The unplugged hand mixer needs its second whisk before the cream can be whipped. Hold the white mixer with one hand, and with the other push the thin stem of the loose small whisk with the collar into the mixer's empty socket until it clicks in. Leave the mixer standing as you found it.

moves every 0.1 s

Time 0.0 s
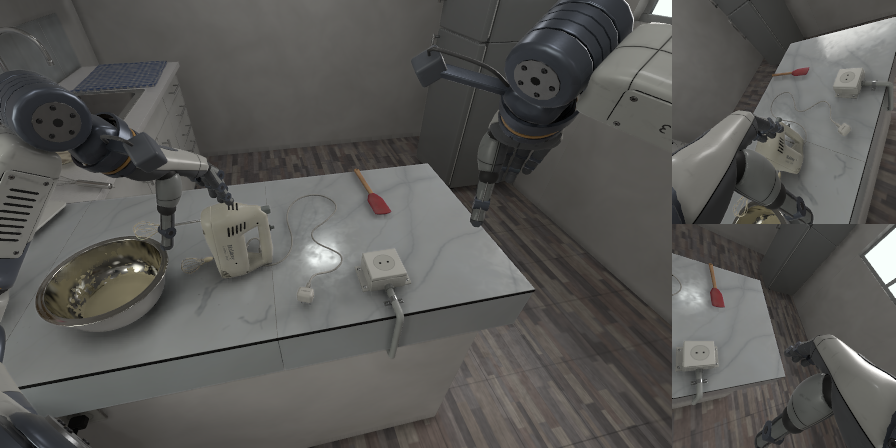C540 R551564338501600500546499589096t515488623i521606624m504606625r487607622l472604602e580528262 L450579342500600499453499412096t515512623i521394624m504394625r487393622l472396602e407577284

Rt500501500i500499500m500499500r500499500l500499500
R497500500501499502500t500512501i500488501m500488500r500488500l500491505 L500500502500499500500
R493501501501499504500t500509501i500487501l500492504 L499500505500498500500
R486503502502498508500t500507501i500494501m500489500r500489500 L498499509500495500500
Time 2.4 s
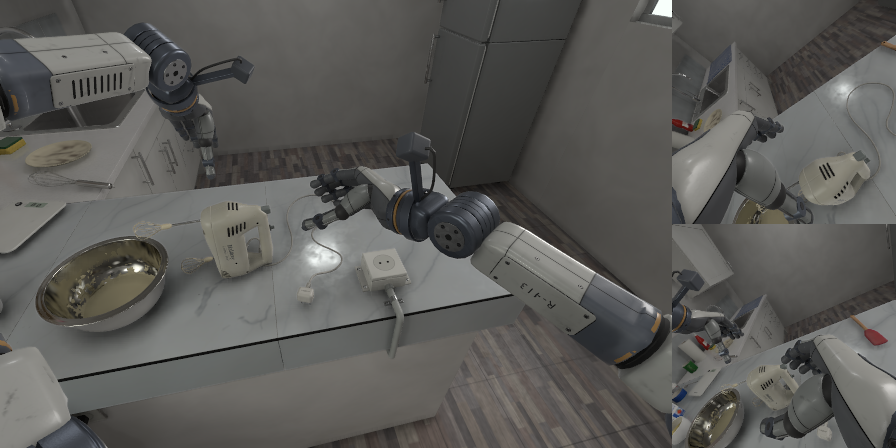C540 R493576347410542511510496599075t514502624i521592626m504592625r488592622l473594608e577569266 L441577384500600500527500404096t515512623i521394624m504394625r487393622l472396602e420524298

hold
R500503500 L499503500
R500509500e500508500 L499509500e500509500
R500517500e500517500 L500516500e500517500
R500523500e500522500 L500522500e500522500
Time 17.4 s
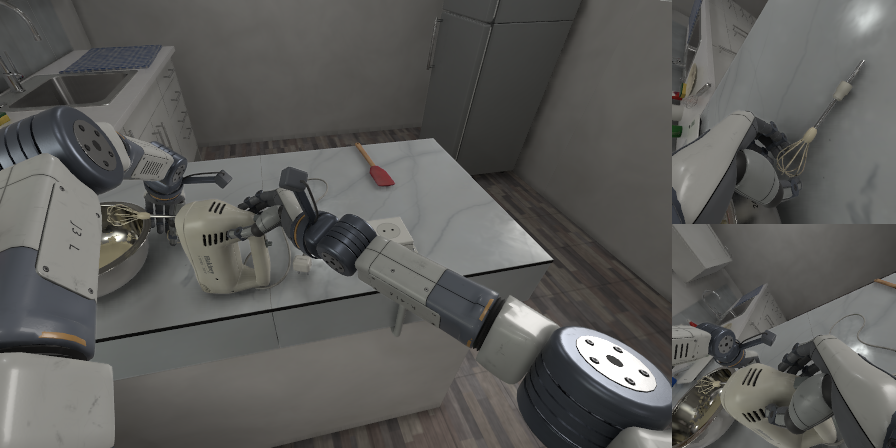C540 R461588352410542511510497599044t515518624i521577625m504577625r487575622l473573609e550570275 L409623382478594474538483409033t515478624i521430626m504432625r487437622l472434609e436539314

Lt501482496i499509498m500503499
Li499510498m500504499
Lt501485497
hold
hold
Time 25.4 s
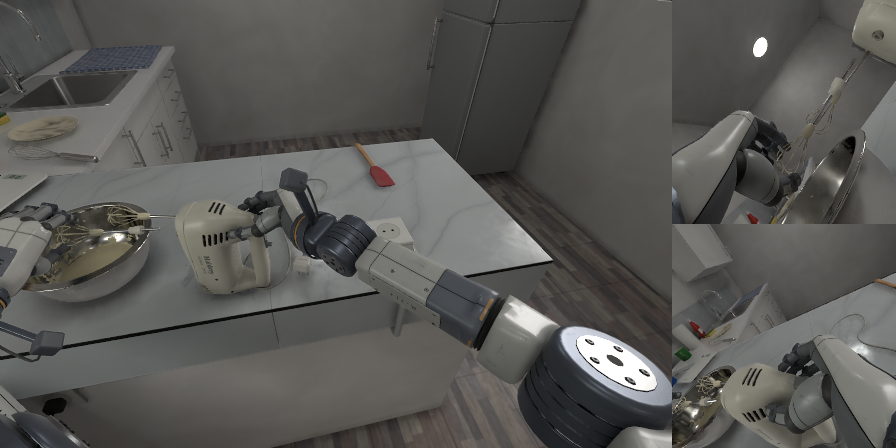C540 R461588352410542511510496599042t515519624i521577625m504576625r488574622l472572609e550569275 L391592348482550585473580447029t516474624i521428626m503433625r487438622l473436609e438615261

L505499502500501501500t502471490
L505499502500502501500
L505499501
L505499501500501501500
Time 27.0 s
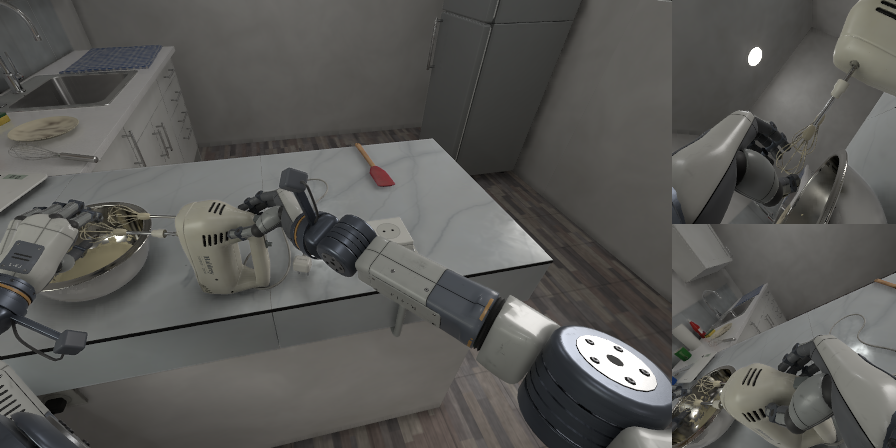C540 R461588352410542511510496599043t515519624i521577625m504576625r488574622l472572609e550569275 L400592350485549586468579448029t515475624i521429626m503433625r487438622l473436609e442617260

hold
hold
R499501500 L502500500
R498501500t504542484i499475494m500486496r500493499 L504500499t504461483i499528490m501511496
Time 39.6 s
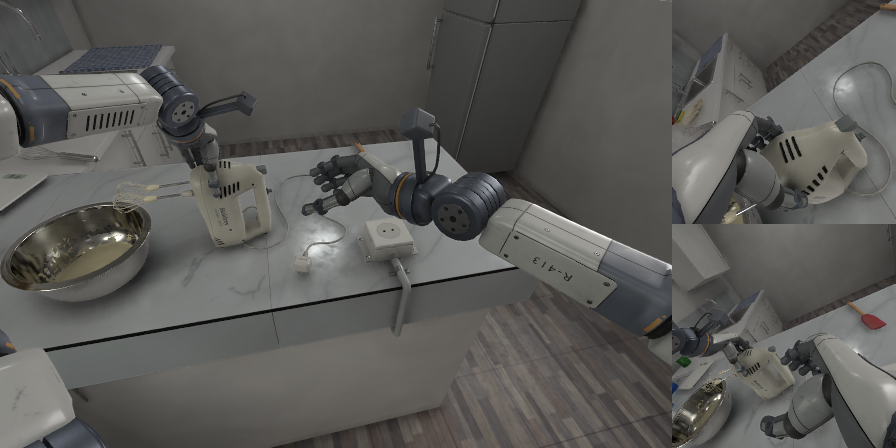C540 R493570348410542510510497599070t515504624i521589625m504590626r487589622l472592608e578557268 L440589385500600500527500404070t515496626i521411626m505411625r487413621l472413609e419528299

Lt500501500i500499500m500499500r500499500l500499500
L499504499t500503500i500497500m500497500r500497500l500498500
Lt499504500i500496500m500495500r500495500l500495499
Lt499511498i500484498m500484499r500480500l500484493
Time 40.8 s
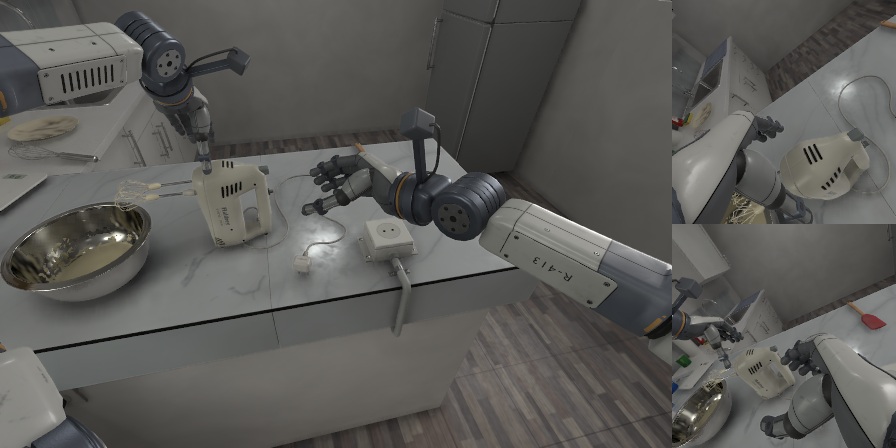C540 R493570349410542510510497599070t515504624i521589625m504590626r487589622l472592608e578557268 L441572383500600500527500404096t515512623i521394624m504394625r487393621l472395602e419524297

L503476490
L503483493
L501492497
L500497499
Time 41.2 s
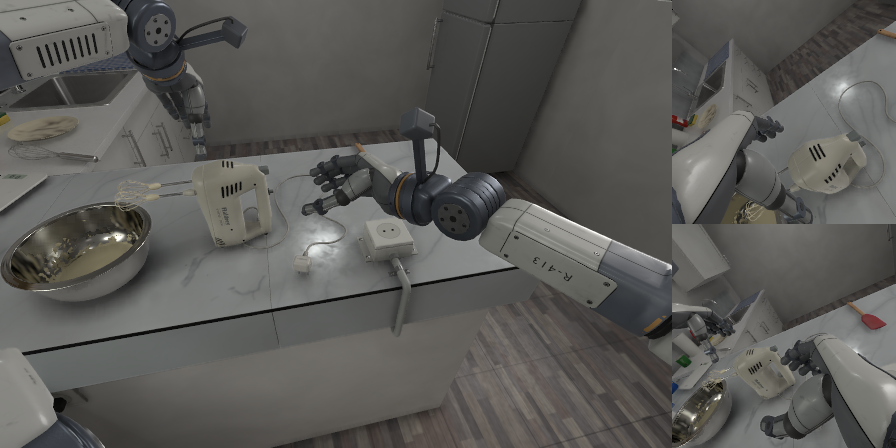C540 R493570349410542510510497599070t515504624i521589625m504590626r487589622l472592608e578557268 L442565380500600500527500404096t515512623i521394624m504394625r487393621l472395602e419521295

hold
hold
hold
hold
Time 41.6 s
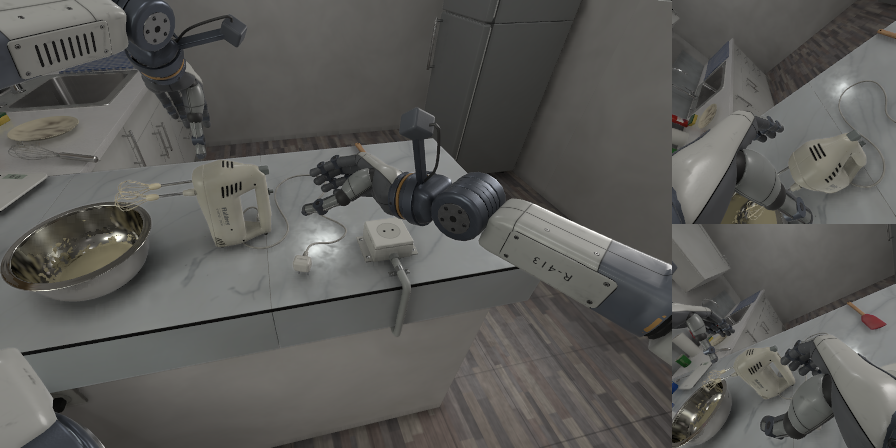C540 R493570349410542510510497599070t515504624i521589625m504590626r487589622l472592608e578557268 L442565380500600500527500404096t515512623i521394624m504394625r487393621l472395602e419521294

hold
hold
hold
hold
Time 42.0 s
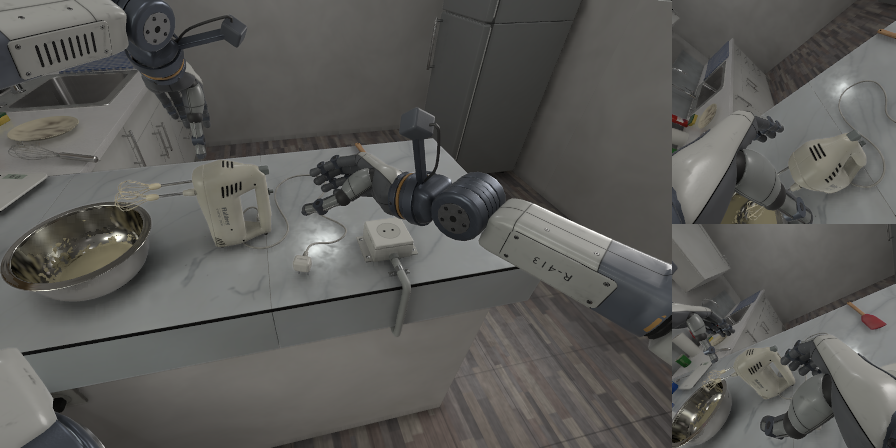C540 R493570349410542510510497599070t515504624i521589625m504590626r487589622l472592608e578557268 L442565380500600500527500404096t515512623i521394624m504394625r487393621l472395602e419521294

hold
hold
hold
hold
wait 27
done
